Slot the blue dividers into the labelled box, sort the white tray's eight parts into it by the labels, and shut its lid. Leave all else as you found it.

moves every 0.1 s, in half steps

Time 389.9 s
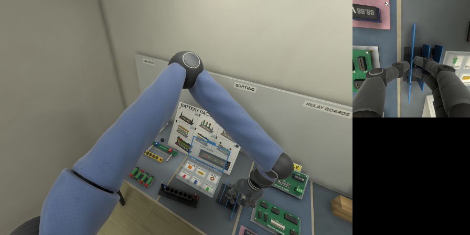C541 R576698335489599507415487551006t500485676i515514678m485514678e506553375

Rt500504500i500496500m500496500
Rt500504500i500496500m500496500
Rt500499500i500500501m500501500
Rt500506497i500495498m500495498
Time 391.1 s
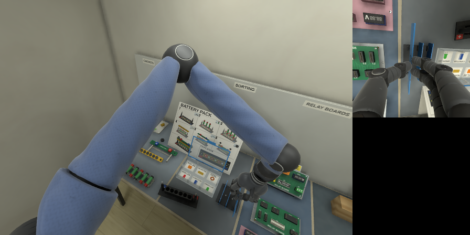C541 R576687335489599507415487551000t500490675i515509677m485509677e502548376

hold
hold
hold
R480478500501484496500
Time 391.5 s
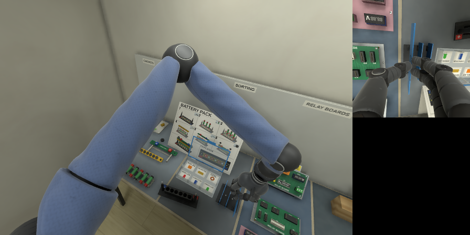C541 R576686335489599507415487551000t500490675i515509677m485509677e502548376

R462464502501468490500
R444470506501456484500
R436488511503450483500
R441496520501446482500
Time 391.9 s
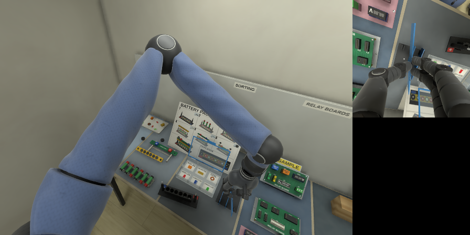C541 R565681336497600506403496523000t500490675i515509677m485509677e487542381

R448498527501446482500
R454498533501444487500
R458498534500444492500
R464498537497444497500
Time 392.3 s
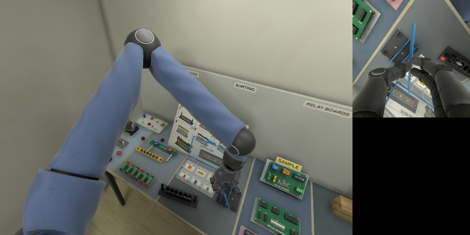C541 R555681344505600507402506481000t500490675i515509677m485509677e471540385

R465496539494444500500
R468496541492446506500
R467498543490446513500
R467498546489446517500
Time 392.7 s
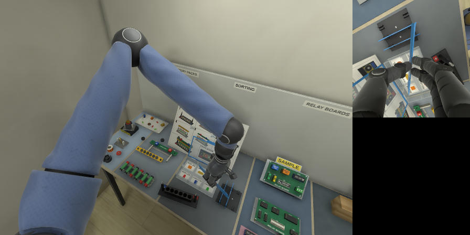C541 R547681353499600502418500443000t500490675i515509677m485509677e461540388

R467498546487448519500
R462500550490450518500
R464502551492456517500
R472512537494470511500
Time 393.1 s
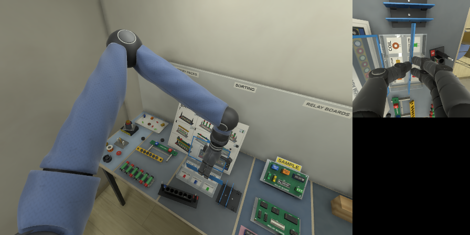C541 R540682363489599492442487419000t500490675i515509677m485509677e456542389

R482520521500484506500
R493514507
hold
hold
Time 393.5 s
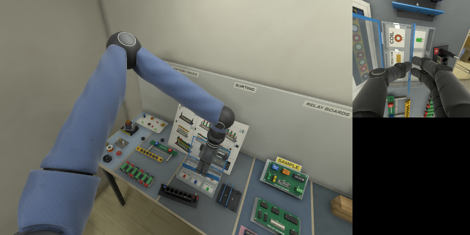C541 R537685367486598489452484414000t500490675i515509677m485509677e455543390

hold
R499502499501500499500
R499508501503500497500
R499510501
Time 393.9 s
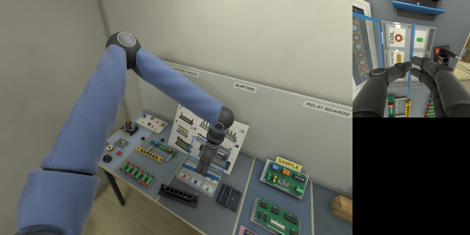C541 R537686367487599490452485414000t500490675i515509677m485509677e455544390

R500512500
R501512496
R501510496t500515493i500486493
R500508497500500497500
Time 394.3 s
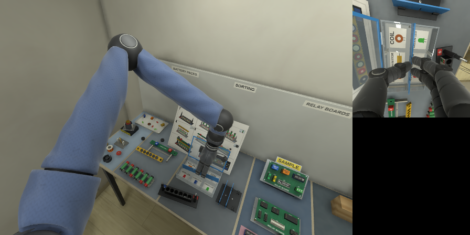C541 R537689368487599490452485414000t500490675i515509677m485509677e456545391

R500510497497500494500
R499514499496500493500
R499518499496500493500
R499522499497500494500
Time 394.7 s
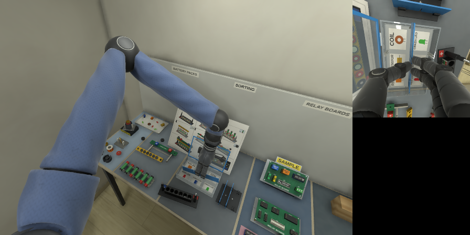C541 R537692368492599488451485414000t500491675i515509677m485509677e452547392

R499532496t500516493i500488495
R500540497
R501538496
R500516497
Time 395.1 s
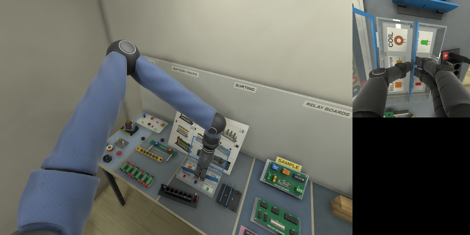C541 R537698368492599487451485414000t500492675i515510677m485511677e453551393

R499502496
R499498496501500499500
hold
Rt500511495i500489496m500489496
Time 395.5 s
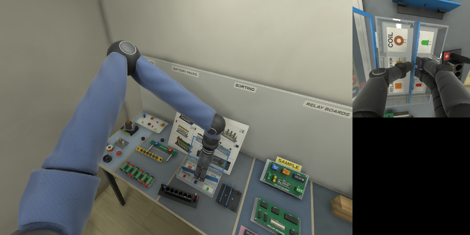C541 R537698368493599487451486414000t500491675i515510677m485511677e453551394

Rt500504499i500496499m500496499
Rt500499500i500501500m500501500
Rt500498500i500502500m500502500
Rt500498500
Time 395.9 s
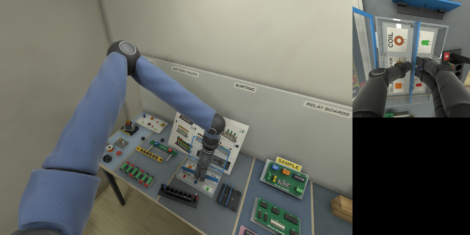C541 R537698368493599487451486414000t500490675i515512678m485513678e453551394

Ri500501500m500501500
hold
hold
R499492496
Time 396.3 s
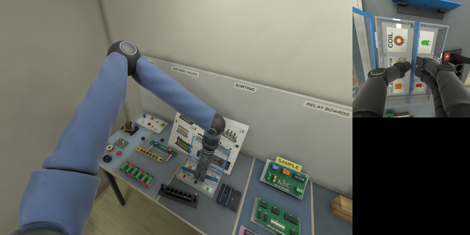C541 R537699368493599487451486414002t500489675i515513678m485514678e453551394

R500470497500504500500
R504446496503512497500
R517442486508528491500
R528452477515544487500e520462483
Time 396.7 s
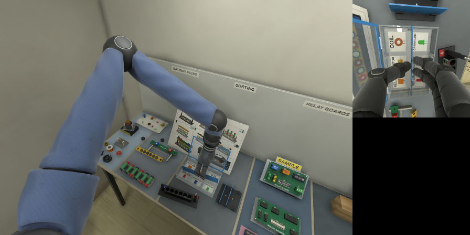C541 R538690367495599491441490420002t500489675i515513678m485514678e451546392

R538470473518550484500t500498500e530470484
R541484473518550484500t500497501i500501500
R539494474518552487500t500497501
R539496474517554488500t500497501i500501500m500501500
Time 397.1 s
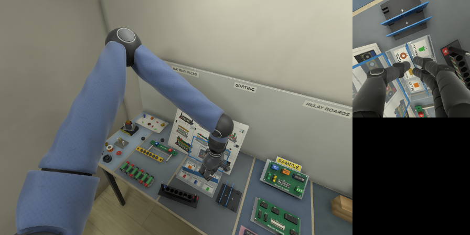C541 R547686362505600505415507447005t500486676i515513678m485514678e457540389

R539498474513554493500i500501500
R539498474510554498500
R541498475506554506500
R542498474503554511500
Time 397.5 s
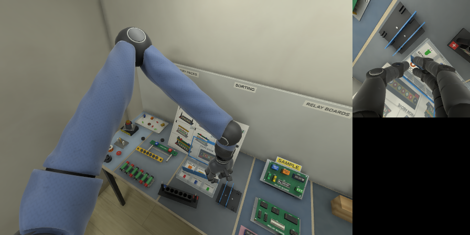C541 R556686357509599509401510486007t500484677i515514678m485514678e466539386

R544498475499554516500
R544496475497554520500
R548496474496552521500
R549498473496550521500
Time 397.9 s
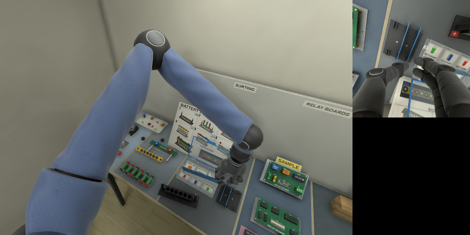C541 R566686352498600506404496527008t500484677i515514678m485514678e482540382

R548502471497544520500
R542506474499536513500
R525504483499522507500
hold
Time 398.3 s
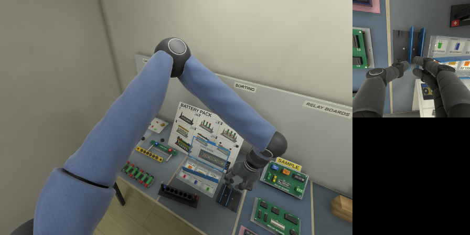C541 R574687348489599506414488550008t500484677i515514678m485514678e496544377

hold
hold
R499516499501498499500
R499534499
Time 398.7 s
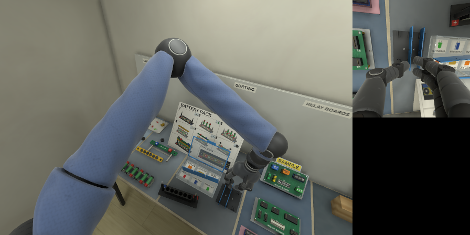C541 R574688348489599506415487551008t500484677i515514678m485514678e497545377

R499538499
R499534501
R499528499
R497522497
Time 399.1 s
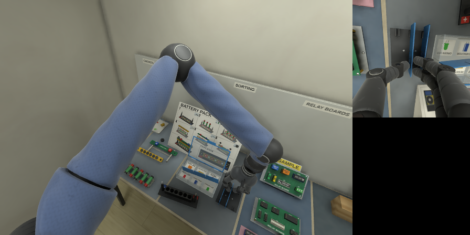C541 R574696348489599506415487551008t500484677i515514678m485514678e500548377

R497510497
R499502499
hold
hold
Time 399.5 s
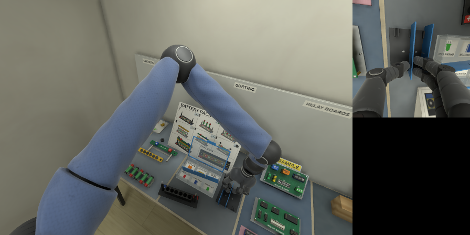C541 R573698348489599506415488551008t500484677i515514678m485514678e500549377

Rt500504500i500496500m500496500
Rt500505500i500495500
Rt500505500i500495500m500495500
Rt500505500i500495500m500495500
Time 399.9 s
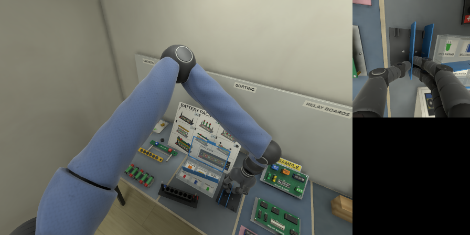C541 R573698348489599506415488551001t500488677i515511678m485511678e500549377

Rt500503498i500497499m500498499
Rt500510495i500492497m500493497
R500498497t500517491i500487494m500488494
Rt500519490i500486493m500487493
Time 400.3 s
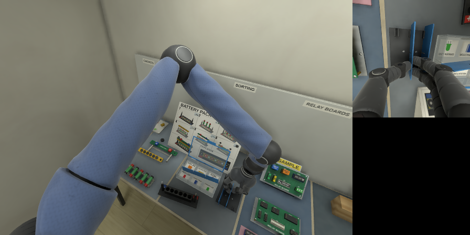C541 R574698348489599506415488551000t500489676i515509678m485509678e500549377

Rt500519491i500486493m500487494
hold
R499494499
R499486499
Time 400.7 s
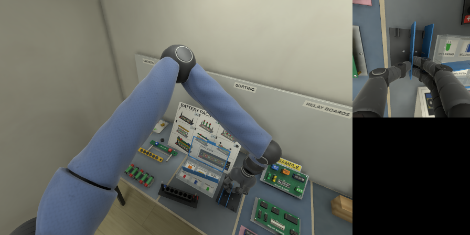C541 R574698348489599506415488551000t500490676i515509678m485509677e500549377

R500474497
R500460497
R500454497
R500454497
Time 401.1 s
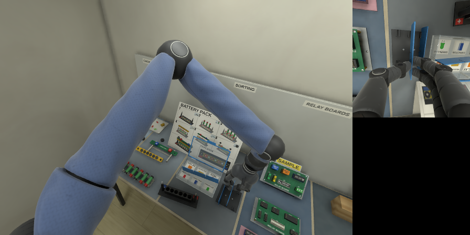C541 R573690348490599506415488551000t500490676i515509678m485509677e497546377

R500460497
R499474499
hold
R500498497
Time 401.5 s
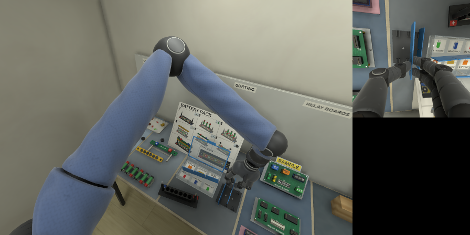C541 R573686348489599506415488551000t500490676i515509678m485509677e495543377

hold
hold
hold
R480480503503500497500
R456466510506500491500
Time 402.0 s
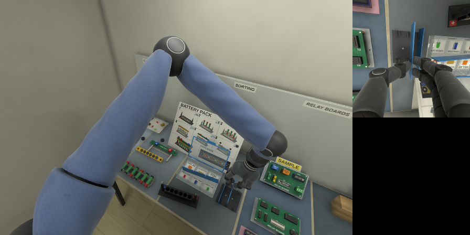C541 R572685349490599507415488550000t500490676i515509678m485509677e493542378

R422470522510502482500
R397486531510502476500
R390494544510500482500
R396498558507500493500e410464507
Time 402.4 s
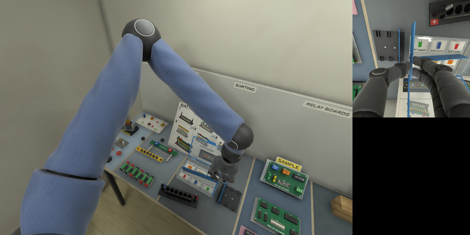C541 R553681356504599515414496551000t500490676i515509678m485509677e470532381

R412500570506500508500
R426498579503498520500
R441500574502498518500
R450502566503498514500
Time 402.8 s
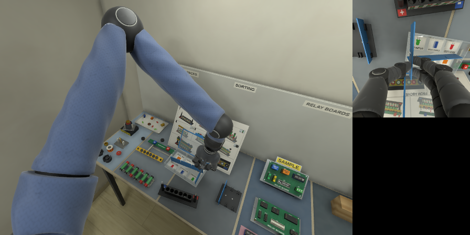C541 R536681372496598517414488550000t500490676i515509678m485510677e460525380

R462508547
R478512529501500504500
R490510510
hold
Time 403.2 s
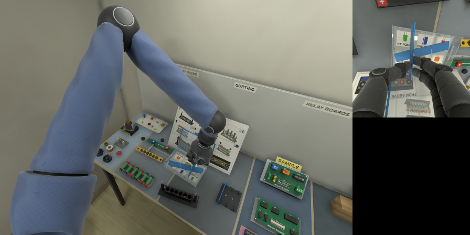C541 R530684380492598517415484550000t500490676i515509678m485510678e458525381

hold
hold
hold
hold
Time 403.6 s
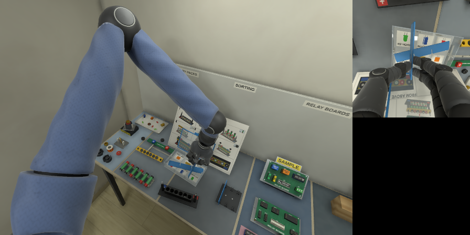C541 R530684379492598518415484550000t500490676i515509678m485510678e458525381

R522490483
R545484466
R570488448500500497500
R586496435499500493500
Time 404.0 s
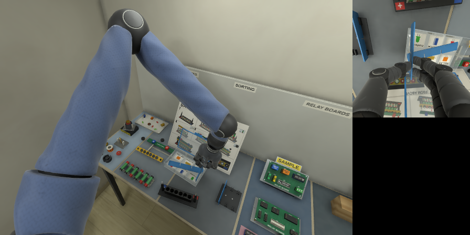C541 R539682373493598518414485550000t500490676i515509678m485510678e465527380

R593498431498502487500
R593498431497504486500
R595496431492502503500
R598498431488500521500
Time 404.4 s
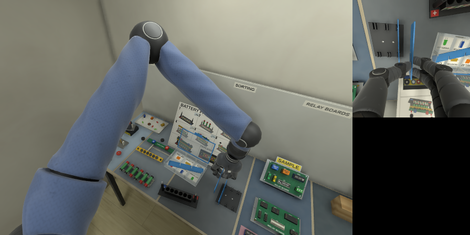C541 R562682357495599513415489551000t500490676i515509678m485510678e479534380

R600502430489498523500
R590508434495498514500
R567520448
R546534461
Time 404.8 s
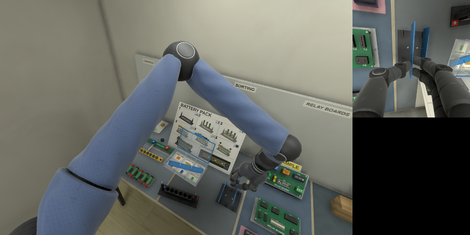C541 R579686345485599509416483551000t500490676i515509678m485510678e502546375

R524540479
R508536491
R501520499
hold
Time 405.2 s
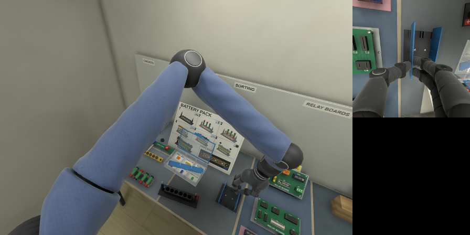C541 R582692344486599509416483551000t500490676i515509678m485510678e508551374

hold
hold
R497504497500502500500
R496512496
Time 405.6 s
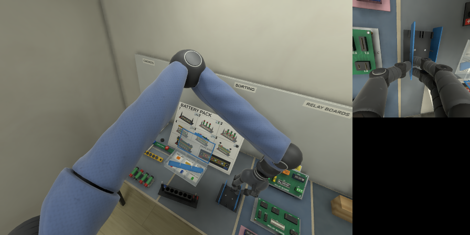C541 R581693344486599509416483552000t500490676i515509678m485510678e508551374

R499516496
R500514497
R499514499
R499512499
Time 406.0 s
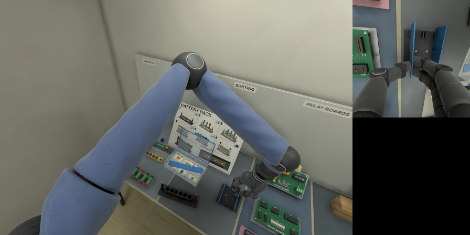C541 R582696343486599509416483552000t500491676i515509678m485510677e509553374

R497512497t500516492i500485493m500486494
R499514499
hold
Rt500517492i500486494
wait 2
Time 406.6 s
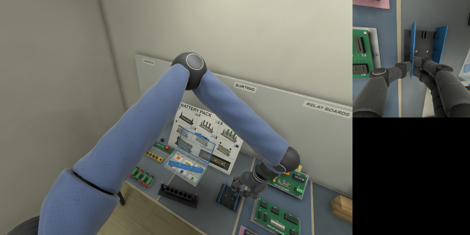C541 R582697343486599509416484552000t500491675i515510677m485510678e509553373

R496500499
R494490500
R494490500
R496492499
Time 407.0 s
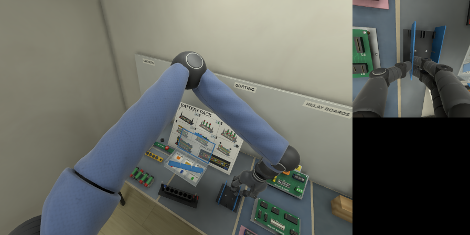C541 R581696344486599509416483552000t500491675i515510678m485510678e508553374

R497500497
R500508497
R500510497
R499510499
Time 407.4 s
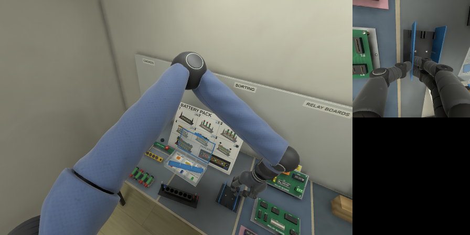C541 R581697343486599509416483552000t500491675i515510678m485510678e509553374

hold
hold
R500498497
R501490496
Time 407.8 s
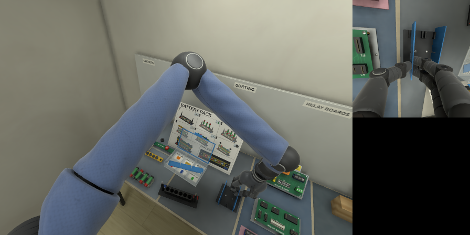C541 R581696343486599509416483552000t500491675i515510678m485510678e509553374

R500490497
R500490497
hold
hold
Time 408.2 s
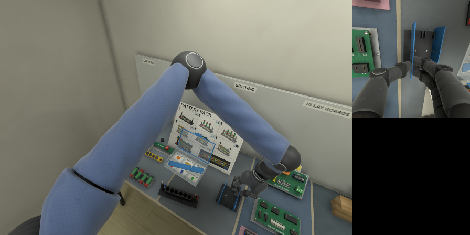C541 R582695343486599509416483552000t500491675i515510678m485510678e509553374

R500500497
R500504497
R500506497
R499506499
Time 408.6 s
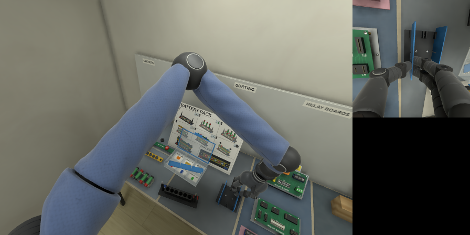C541 R582697343486599509416483552000t500491675i515510678m485510678e509553374

R499508499
R499508499
hold
hold
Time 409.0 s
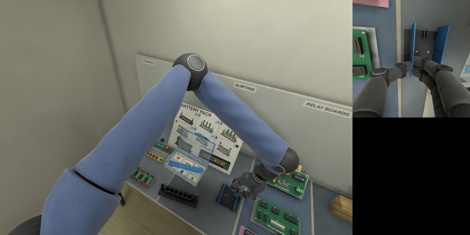C541 R582698343486599509416483552000t500491675i515510678m485510678e510554373

hold
Rt500509496i500492497m500493497
Rt500499500i500499500m500499500
Rt500499500i500501500m500501500
Rt500498500i500503500m500503500
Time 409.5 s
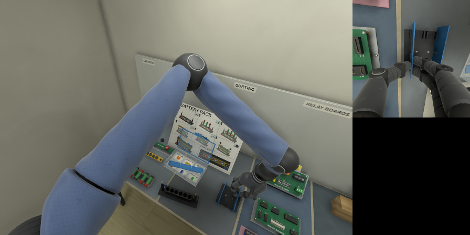C541 R582698343486599509416483552000t500489676i515512678m485512678e510554374

Rt500497500i500504500m500504500
Rt500495500i500505500m500505500
Rt500495500i500503500m500503500
hold
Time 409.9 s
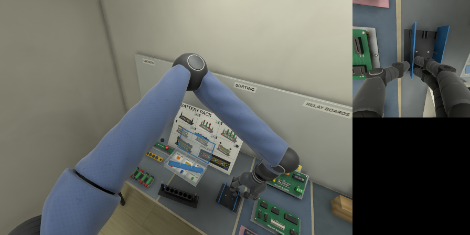C541 R582698343486599509416483552010t500484676i515516678m485516678e510554374

Rt500498501
hold
hold
hold
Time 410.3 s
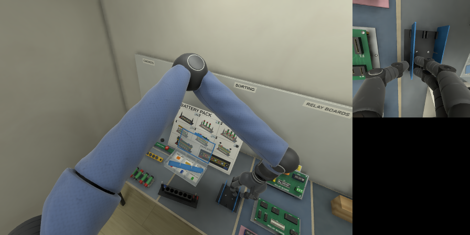C541 R582698343486599509416483552011t500482677i515516678m485516678e510554374

R499488499
R499468499
R493450499499502499500
R482444499497504497500
